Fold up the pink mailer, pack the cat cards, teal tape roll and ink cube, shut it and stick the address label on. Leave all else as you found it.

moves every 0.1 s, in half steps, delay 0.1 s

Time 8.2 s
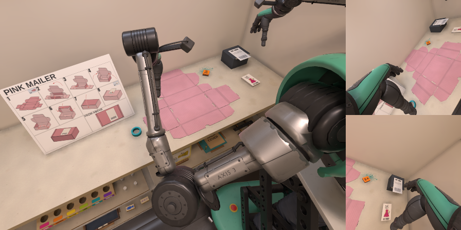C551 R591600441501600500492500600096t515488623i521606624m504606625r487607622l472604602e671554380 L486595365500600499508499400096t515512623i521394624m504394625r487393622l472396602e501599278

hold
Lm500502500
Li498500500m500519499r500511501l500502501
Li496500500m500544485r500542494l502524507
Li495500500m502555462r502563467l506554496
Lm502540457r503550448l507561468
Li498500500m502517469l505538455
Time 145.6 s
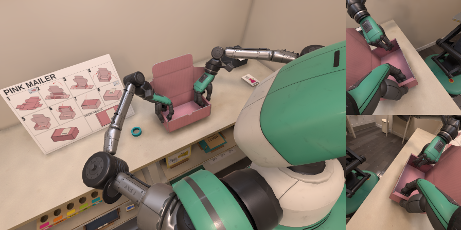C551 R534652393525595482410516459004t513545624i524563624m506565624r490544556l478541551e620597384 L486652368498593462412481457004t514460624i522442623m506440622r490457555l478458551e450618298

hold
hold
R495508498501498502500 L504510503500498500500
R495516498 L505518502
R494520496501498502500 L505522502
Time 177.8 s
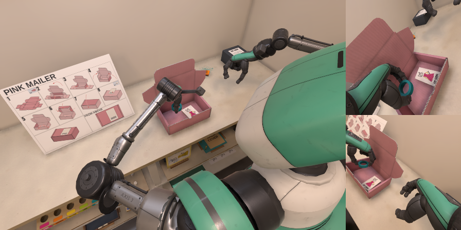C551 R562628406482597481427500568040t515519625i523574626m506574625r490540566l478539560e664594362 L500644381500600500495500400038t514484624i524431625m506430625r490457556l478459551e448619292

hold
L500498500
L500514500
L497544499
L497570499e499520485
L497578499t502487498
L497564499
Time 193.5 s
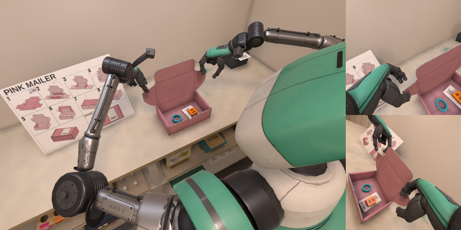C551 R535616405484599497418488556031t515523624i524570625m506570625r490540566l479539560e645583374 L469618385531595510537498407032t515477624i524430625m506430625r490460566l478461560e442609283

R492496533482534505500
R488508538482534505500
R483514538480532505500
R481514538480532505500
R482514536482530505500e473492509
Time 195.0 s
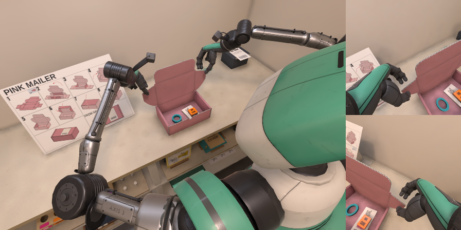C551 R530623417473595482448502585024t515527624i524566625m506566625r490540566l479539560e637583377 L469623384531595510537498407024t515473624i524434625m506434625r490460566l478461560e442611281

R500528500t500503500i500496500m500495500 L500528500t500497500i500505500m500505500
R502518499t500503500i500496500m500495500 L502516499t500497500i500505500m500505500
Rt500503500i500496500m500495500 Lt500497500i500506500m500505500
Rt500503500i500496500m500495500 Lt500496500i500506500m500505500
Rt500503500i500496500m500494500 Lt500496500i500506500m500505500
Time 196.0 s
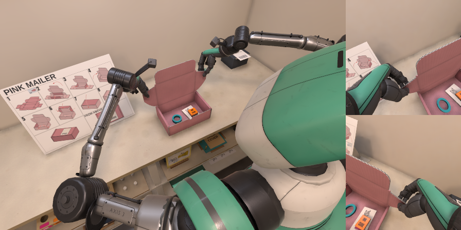C551 R531627416472594482457505590002t515536624i524553626m506552626r490540566l479539560e637583378 L469627384531594511546495411001t515464625i524448625m506448626r490460566l478461560e442612280

R504498491489536496500t501509497i499496498m499494497r500500499l500500499 L505498493490464494500t502483493i497508497m499508495r500500497l501500497e502490513
R504498491491536496500t503519492i497492496m499489494r500500497l501500497 L505498493490464494500t504474487i496513494m499514491
R504500489489536496500t504527487i497489494m498484491 L506498490490464494500t505472487i496513494m499515491r500500497l501500497
R504498489489536496500r500500497l501501497 L508500489491464491500t505472487m500515491r500500497l500500497
R504498489490536498500t504526488m497483490r500500497l501500497 L509500491491464491500r500500497
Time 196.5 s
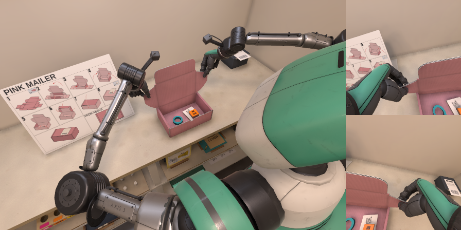C551 R532627414469593482488515598000t515538623i523549624m508552625r490540563l479539557e633579378 L470627382533593514571485431000t513462624i522451624m505448625r490460562l479461556e443611284

R502498486488536499500l500500498 L509500491493464490500r500500497l500500498
R501500484487536500500i497491496r500500497l500500498 L511500490494464492500r500500497l500499498
R500500482487534502500e482486500 L515500490493466490500
R497500481489534501500t506526488r500501497l500501498 L518500491495466489500t507472487m499516491r500499498l500499498e505496520
R496502479489536501500 L521502492496464488500e506496517
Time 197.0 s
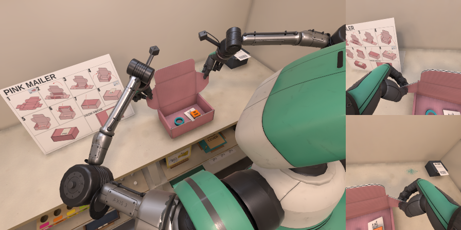C551 R532627411463592484519524595000t514538624i523549624m507552625r490540559l479540553e629576378 L473627379535592520588476458000t513462624i521451625m506448625r491460558l479460553e444610288

R495502478488536504500 L522502491496464488500
R495504476488536504500r500501498l500501498 L525504492496464487500r499499499l500499499
R492506475487536504500 L526506494496466487500e507496519
R488506477487536506500 L527506495498466487500e504484516
R487508478489534505500m498485492r499502499 L528508497498466487500m499513493r500499499e503480514
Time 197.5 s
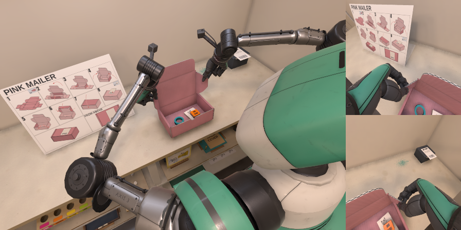C551 R531627406455589489548534581000t515537624i523550624m507551624r490541556l478541551e625574378 L478627377535589529594467489000t514463624i521450625m506450624r490458557l478458552e446608292

R484508477489534505500 L529508499497466486500e506480517
R482508478490534507500 L528508502499466485500e505480515
R480510479489534510500t505529487i497491496l500501500 L530508505500466487500e506480517
R481510480488532508500 L530510507500468487500e506482517
R482508487492520506500 L524508508501482488500e505490511
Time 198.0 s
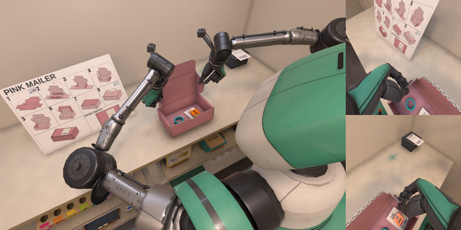C551 R528627401449586499568542560000t516536624i522551624m506551625r490543556l478542551e619573379 L483627377531586541589459519001t516465625i521449625m506449624r490458556l478458551e447603296

L514508506
hold
Rt503531486 L509508504499504494500
R493510495 L511510504
R497520486496496504500 L515520495502504495500
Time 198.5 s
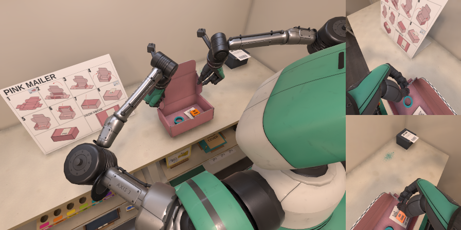C551 R527627401448586501571542557001t516535625i522551625m506551625r490543556l478542551e617572379 L483627377530586542588458523002t516466625i521449625m506449624r490458556l478458551e447602297

R503532474498496505500 L521530483504506496500t502468486i499513495r500499499
R507540470504496509500 L522538478511506499500
R507542470510496511500 L523544479514506502500
R508544471515496512500 L524546481518506504500i496511495
R508546471518494513500 L524546481521506507500
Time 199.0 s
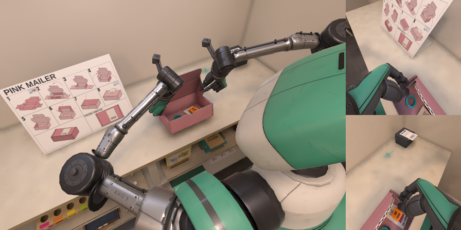C551 R530634395444582510569539561001t515535624i522552625m506551625r490543556l478542551e622574379 L486634371526582551590460519001t515466625i525449626m506450625r490457556l478458551e444606290

R504542473518492513500e523576520 L521542483521506507500e495516478
R504536478516494514500e523630529 L518538487519506506500e491516469
R504528489513498512500t503530486e522634521 L512530492515506504500
R497504504500498504500e510572506 L504506504503506496500t506468486i496513495
R490486512485496496500 L498488514487506488500
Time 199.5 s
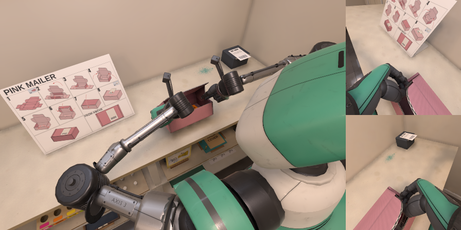C551 R531640391438576521566535567001t516536624i522553625m505550625r490543556l478542551e625596383 L489640369520575563593465513001t514465625i523448626m506449625r490457556l478458551e443609285

R487474518477496494500 L494476523479506486500
R486472521476496492500 L492472524478504487500i498514494
R488470520477496494500t500530486m499486492e487476500 L494472523479504486500
R488470517479496495500e487478500 L495472521481504485500
R491482509486496498500e493486499 L499482512i495512495
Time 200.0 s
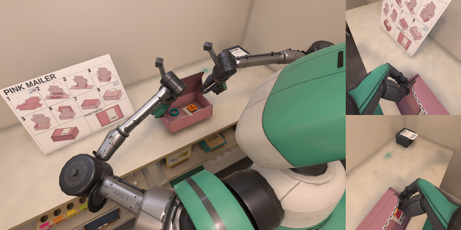C551 R529633396445583507569541560001t518536624i523553626m507550625r490543556l478542551e621591383 L487633373528583548589459519001t517465625i526449626m506450624r490457556l478458551e445606292

hold
L504498500500504496500
L503500501
Rt497530486 Lt502468485i496513494m499512493
Rt498521492i499491497m498490495 Lt501477491i497510496m499509495
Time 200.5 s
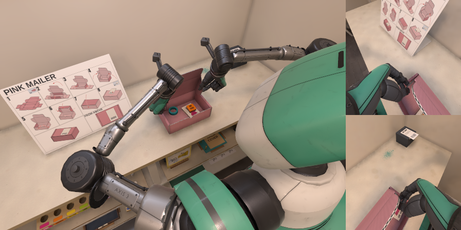C551 R528632396446584504569542559001t518536624i523553626m507550625r490543556l478542551e620591383 L486632374529584547589458520001t516465625i525448626m505450624r490457556l478458551e446605293

R503498501t499506498i500497499m499497499 L499500498t501493498i499503499m501503499
R505498502t500499500i500501500m501501500 L496500497t501501500i500499500m503499500
R508500503t500499500m501502500 L494500496t500502500m501498500
R511496504t500499500i499502500m501503500 L493496495t499502500i500498500m500497500
R514480502t500498500i499502500m500502500 L490480489t500502500i500498500m500497500
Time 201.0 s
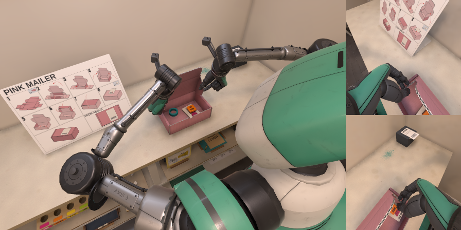C551 R530632397445583503568543560006t518533625i523556626m507553625r490543556l478542551e623591383 L485632373530583547588457519006t517468625i525446626m506447625r490457556l478458551e445605291

R518464500t499494499i500509500m500508499r500499502l500499501 L490464485t499505499i499493499m500492500r500501502l500501501
R520456499t498490500i501512500m500516499r500498504l500499502 L489456483t499509500i500486500m500486500r500502504e494478487
R518460500502498499500t498486500i501515500m500523499r501497505l501498505 L488460486501504502500t498513500i499487500m499484499r500501503l501502505e492470484
R511476508506484499500t498487500i501513499m499519499r500499506l501499503 L487474496503516505500t499513500i499484500m500480500r500501506l501501504e489470474
R505492515512470501500t499493500m499509500l501499505 L485488505506530508500t499507499i499490499m500489500e489484470
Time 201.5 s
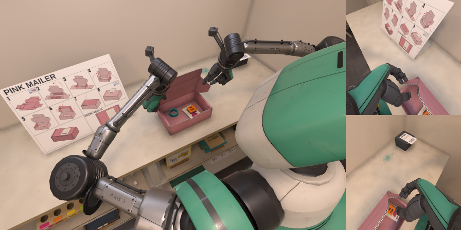C551 R534623397444583502565542563040t516519624i523572626m507577624r490540561l478540555e627589382 L482623370532583546590458514037t515481625i524430626m506427624r490459560l479460555e443599287

R503500519513462500500t499498500i500504500m500500501r500500504l501499504 L483496511510538511500t500502500m500496501l500500502
R503502519513462500500r500500502 L485498510510538511500r500500502
R503498519514462502500r500500502 L485496510508538512500r500500502l500500502
R503498519514462502500m500499500l500500501 L483496511508538512500m500501500
R503498519514462502500e532504488 L483496511508538512500r500500502l500500502
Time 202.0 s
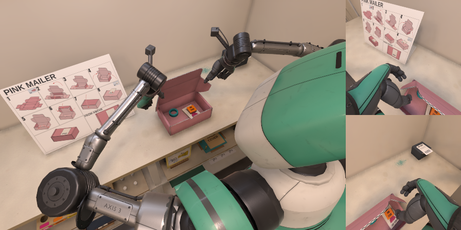C551 R535623402445583494539533586044t515517624i523576626m507577625r490540566l479539559e635591380 L479622373539583540592467480045t515483625i523423625m506423625r490459565l478460558e440600279

R503500519512462501500 L483496511510538511500e495512471
R503498519513462500500 L485496510510538511500
R501500520513462500500 L485500510510538511500
R501498520514462502500 L484496513511538513500
R503500519513462503500 L483496511509536513500
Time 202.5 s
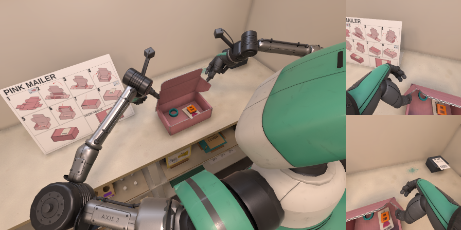C551 R535623407448584485507522597044t515517624i523576626m507577625r490540566l479539559e642593377 L475622376543584532582478447044t515483625i523423625m506423625r490459566l478460559e439602272

R502498517514462502500 L485496510508536512500
R500498518514462502500 L486496512510538511500
R496500515514462502500 L488498513510538511500
R493504513513462500500 L490502512508538512500
R488506508513462500500e500502500 L497506513508538512500
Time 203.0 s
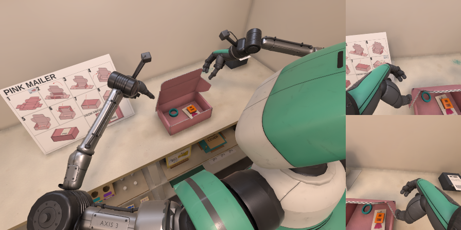C551 R535623411454586478473509596044t515517624i523576626m507577625r490540566l479539559e645596376 L472622378545586524560490421044t515483625i523423625m506423625r490459566l478460559e439604270

R485506505514462502500 L500508513510538511500
R485506505514462502500 L503512514510536511500
R485508505514462502500 L503512514508536512500
R483508506513462503500 L504512513508538512500
R483506506512462501500 L504512513508538512500
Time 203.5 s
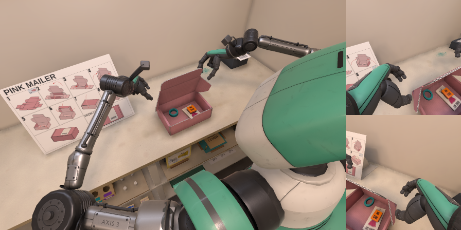C551 R531625412462589475442498581044t515517624i523576626m507577625r490540566l479539559e644598377 L472624382543589515530501405044t515483625i523423625m506423625r490459566l478460559e439606271

R485508505513462500500 L504510513510538511500e503504514
R485506505514462502500 L503510514510538511500
R484508504514462502500 L504510513508538512500
R487506504514466502500 L504510513507534510500
R490504503509478500500 L504506509505520506500
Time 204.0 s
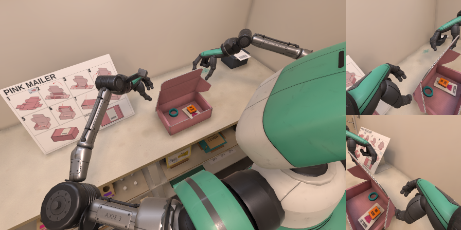C551 R527627414470592474419489557044t515517624i523576626m507577625r490540566l479539559e638601379 L473627385539592508496510401044t515483625i523423625m506423625r490459566l478460559e440608277

L501502502
hold
L499498498500500500500
hold
hold
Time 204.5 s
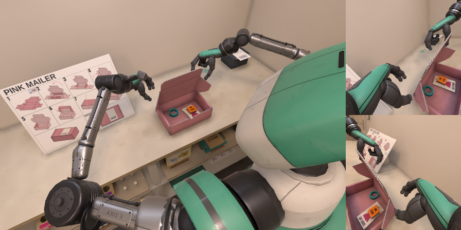C551 R527627414471592474416489554044t515517624i523576626m507577625r490540566l479539559e637601380 L473628385538592508493511401044t515483625i523423625m506423625r490459566l478460559e441609277

R503504487 L512502492
R505506475501500502500 L523504484500498500500
R505508470501498502500 L530506480502498499500
R502508472 L530506480502498499500
R493508472500496500500e504496498 L531506487500500500500
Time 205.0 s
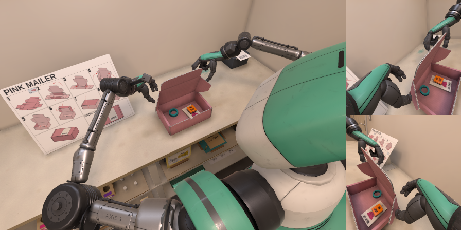C551 R527629409470592474416488553044t515517624i523576626m507577625r490540566l479539559e640602378 L479629382538592509495512401044t515483625i523423625m506423625r490459566l478460559e440609274

R487506473500494500500e498494501 L533504495500504500500
R483502475500492500500 L534504501500508500500
R483504475501492502500t502500500 L534506501502510499500
R492510475503492505500t503501500 L526510494506510499500t501499499
R502516477504492509500t504502500 L517516485511508499500
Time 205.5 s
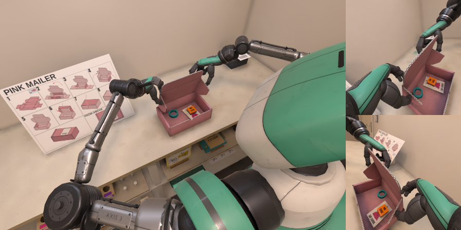C551 R524631403471592474413486548046t512515624i523576626m507577625r490540566l479539559e639602379 L486630381539592508488514402046t513484624i523423625m506423625r490459566l478460559e440610275

R510520479505494511500t505503500 L512520479513504498500t503498499
R511522481504498513500t505503500 L510520479513500498500t503498500
R511524481504504513500 L508522480513498498500
R512522483505506511500 L506522481513496498500
R507514487504504507500 L504516487t501495500i500503500m500503499r500500499l501500499
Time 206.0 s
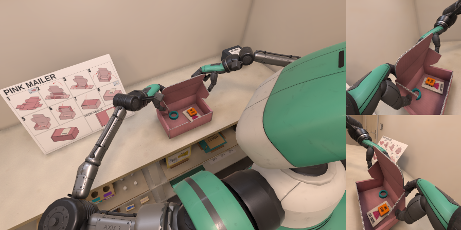C551 R527636398462590478415475546044t516517624i523577626m507577625r490540566l479539559e647605375 L489635376540590519488525404046t515484624i523422625m506423625r490459566l478460559e440612265

R502508495 Lt500491500i500506500m500505499r500500497l501500497
Rt502502501 Lt500490499i500508499m500505499
Lt500493499r500500497
Rt501501501 Lt500498500i500505500m501500500r500500497l500500498
Ri501499499 Lt500501500m500498500l500500498
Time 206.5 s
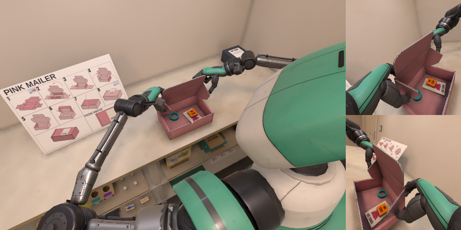C551 R527636398461590479415474546044t516518625i523577626m507577625r490540566l479539559e648605374 L489636376540589520489526404038t515479624i524423625m506429624r490459562l479460556e439612264

Li500503500m500498501r500500497l500500498
Rt500501500 Lr499499498l500499499
Rt500501499i500499500 Lt501500500m500499501r499499499
Lt500501500i500502500m500499500r500500501l500500501
R496494497498502496500 L499496503494500501500r500500502l501501502
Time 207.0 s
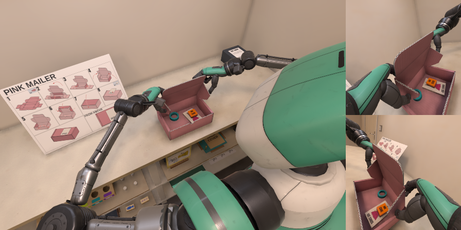C551 R527637398461590479415474546045t515517624i524577625m507577625r490540566l479539559e648606374 L489636376540589520489526404042t514481624i524423625m506426625r490459560l478460554e439612264

R493486495496502493500 L497484504487502502500m500499500r500500503l501501503
R490480494496504491500t501502500 L496474506483502502500t501500500
R492480493495506489500 L495470507481502503500i500501500r500500502
R491480491495506489500 L497478504487502502500l500500501
R491480491495506489500t501503500 Ll500500501
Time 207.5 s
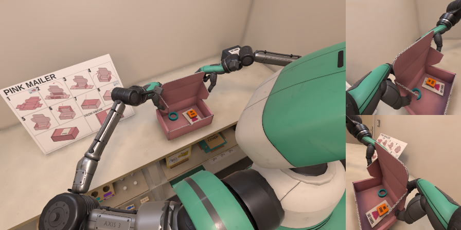C551 R525633396467591476415483550045t515516624i524576625m507577625r490540566l479539559e644603377 L488631376539592508487514402044t513484624i524424625m506425625r490459564l479461557e440611271

R492484493496504493500 L500498500498500501500r500500501
Ll500500501
Ri499500501
Lm500499500
hold
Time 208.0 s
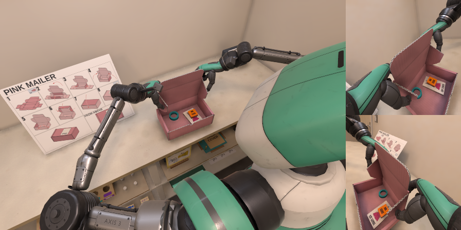C551 R524631395470592475416487552044t514517624i523576626m507577625r490540566l479539559e642602378 L488631377539592507487513402045t513484624i524424625m506425625r490459565l478461559e440611271

R494500505499498498500 L498500505499496498500
R488504517496494497500 L495502516497490499500e500492513
R483506524496490497500e471500513 L492504524496488500500
R484508526498490496500t502503499i501500499 L490504530494486501500i500499500m500499500r500501501l500500501
R484504526498492496500 L490504525496486500500t502498500
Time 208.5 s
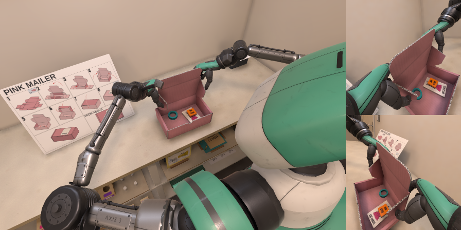C551 R522632400474592472413489547044t515517624i523576626m507577625r490540566l479539559e637602380 L486632381538592507494510401045t513484624i524424625m506424625r490459565l478461559e440609275

R485506523497492495500 L494508519496488500500t503498500
R488510517499494498500 L497512508500492500500r500500501
R494514505501496502500t502502500 L504516498505496502500
R503518492504498507500 L507520487512498501500t503497501
R510518484506498513500t502502501 L510520479514500502500t503497501
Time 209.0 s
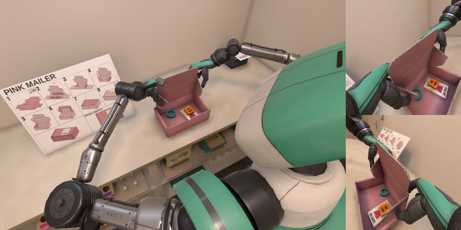C551 R520635403475592470410490543044t515517624i524576625m507577625r490540566l479539559e633604381 L486635383537592511500512401046t514484624i524423625m506423625r490460566l478461560e440611274

R512522480508498516500 L506522477516496501500t503497500
R514524484508502516500 L504522480515492499500
R512518487505502511500 L502516486511492499500
Ri499499501
R501504497501500502500t500501500
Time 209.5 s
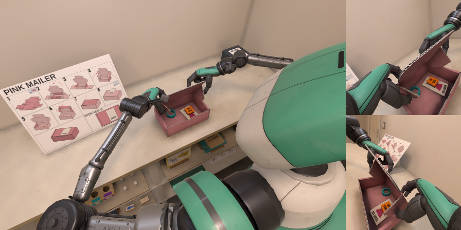C551 R522639399465590475412478542044t516518625i524578625m507577625r490540566l479539559e641607378 L487639379536590523505523403044t516483624i524423625m506423625r490460566l478461560e439612265

L500500500t501498500
R500502500
R500502500
R504510496502504504500 L499508494504498500500
R510522493505510511500t500500499i500498499 L497518486510496502500t500498500
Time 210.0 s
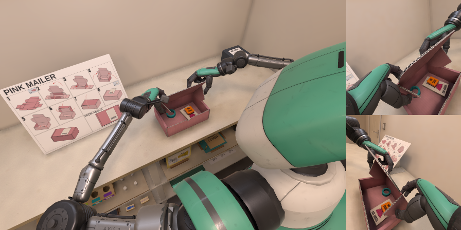C551 R522640399464590476413476543044t516518625i523578626m507577625r490540566l479539559e642608377 L486640379536590524505523403044t516482624i524423625m506423625r490460566l478461560e439612264

R517522485506518513500i500497499 L496518475512500501500
R522512478505524511500 L496510470513504500500t500499500
R521504474502522504500 L497504472507508501500i500501500
R514502479497516495500 L498502479496510502500
R506502490491508487500 L497502490484510499500
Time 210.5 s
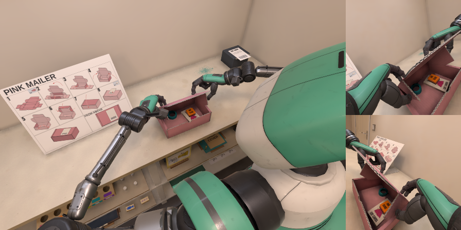C551 R526643394456589486422470556044t515518624i524576625m507577625r490540566l479539559e650608373 L486643372537589528501530405044t515482625i524422625m506423625r490460566l478461560e439611256

R498506501485500479500t500500501i500498500e475484517 L496506502473508500500
R494508505482496473500 L498508505466506499500i499503500
R493508504481494471500 L499508507466506499500m500501500
R495510503479496472500 L501510506466504499500
R496510502481498471500 L501512506465502502500t501500500
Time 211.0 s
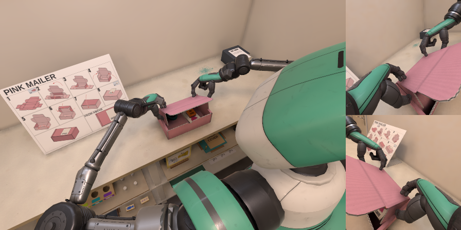C551 R526644395475593471418496557043t515518625i524575625m507577625r490540566l479539559e641605378 L485644372538592502495504400044t515482625i523425625m507422625r490460566l478461560e439611267

R504500504487500478500i500501500 L494500501474500502500t501500500
R516484510492500488500i500502500m499500501 L483484493i500499500m499502501
R524472512 L476468488496498500500
R526462512t500502500i500499500m499498500 L475460486t499500500e496480487
R514466520499502503500t500507500i500493500m500493500 L479452490496496502500e496476497
